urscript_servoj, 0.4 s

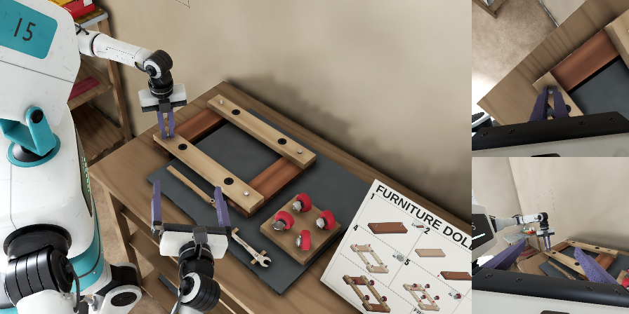R joints 11 57 -8 133 -55 47 -33, 353 -68 255, 15 99 -7, 94 -16 -29, 128. L joints 82 75 -82 121 -92 91 134, 372 333 58, 0 0 -100, 100 -4 0, 14. Torso joints 297. Base. Camera 247 -741 1076, 21 65 -73, 95 -30 1
servoj([0.1882, 0.9869, -0.1412, 2.3181, -0.9644, 0.8168, -0.5738]) # right
rq_move(0) # right
servoj([1.4279, 1.3079, -1.4271, 2.1154, -1.6012, 1.5929, 2.3360]) # left
rq_move(228) # left
set_torso([0.297])
set_base([0.000, 0.000, 0.0000])

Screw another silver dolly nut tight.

servoj([1.4268, 1.3065, -1.4267, 2.1169, -1.6025, 1.5926, 2.3386]) # left
rq_move(212) # left
set_base([0.000, 0.000, -0.0004])
